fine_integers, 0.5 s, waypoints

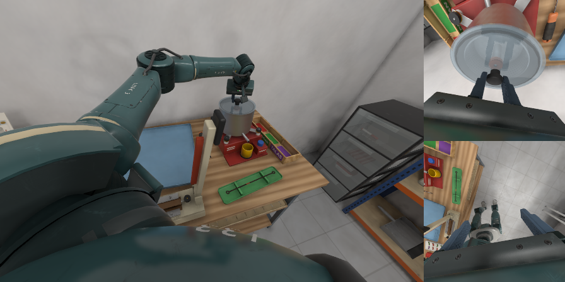R 370 -193 1387, 0 0 -100, 0 -100 0, 110. L 677 366 1093, 43 25 -87, -51 86 0, 32. Base. Head 39 43. Camera 94 53 1420, 57 47 -68, 63 -77 0
36964,-19257,138676,-31415,-15,3,11000,67691,36631,109317,-6922,25404,1852,3250,0,0,0,6869,7473

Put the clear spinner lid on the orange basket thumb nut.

36953,-19260,138679,-31416,-14,1,11000,67688,36625,109221,-6936,25395,1877,5050,-12,2,2,6882,7471
